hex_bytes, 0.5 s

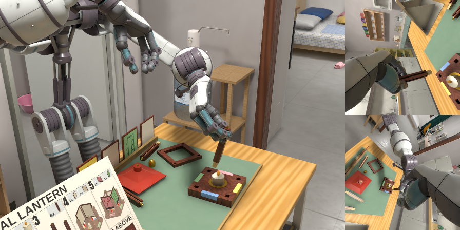R -87 316 1014, 21 88 -42, 71 15 69, 27, tips 21 34 153, 33 81 155, 10 81 155. L 142 505 989, 67 64 -37, 40 11 91, 11, tips 22 -40 153, 34 -71 155, 11 -72 154. Base. Camera 734, 0 41 91, 100 1 0

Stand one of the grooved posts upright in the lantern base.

7264298FB94C9EFBC6C69800800800800800800800800800A10761AD37D258B98BFFA800800800800800800800800800800800800
